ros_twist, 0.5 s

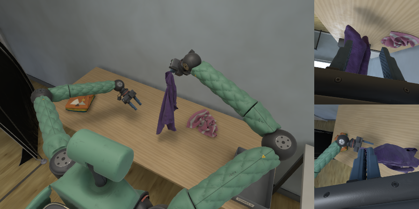R 753 61 639, 38 62 -68, 45 -77 -45, 4. L 754 329 218, 1 -77 -64, 100 1 0, 51. Base. Camera -149 -352 1332, 62 35 -70, 50 -86 1

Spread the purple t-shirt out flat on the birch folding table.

right_twist: {linear: {x: 0.000, y: 0.000, z: 0.000}, angular: {x: 0.00, y: 0.00, z: 0.00}}
right_gripper: {position: 0.005}
left_twist: {linear: {x: 0.000, y: 0.000, z: 0.000}, angular: {x: 0.00, y: 0.00, z: 0.00}}
left_gripper: {position: 0.051}
cmd_vel: {linear: {x: 0.000, y: 0.000}, angular: {z: 0.000}}
